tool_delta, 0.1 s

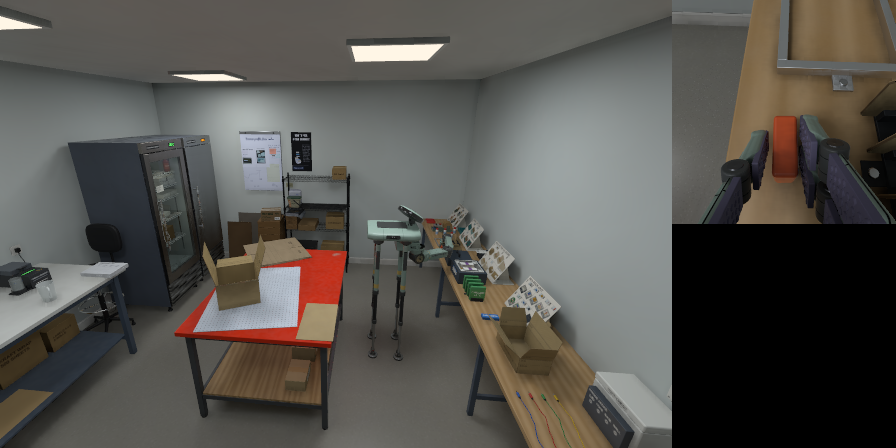R 1202 1404 3212, 5 75 66, 100 -1 -7, 25. Base. Camera 2255, 0 33 94, 100 0 0

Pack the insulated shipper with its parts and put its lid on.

R500500500500500500484 B500500500
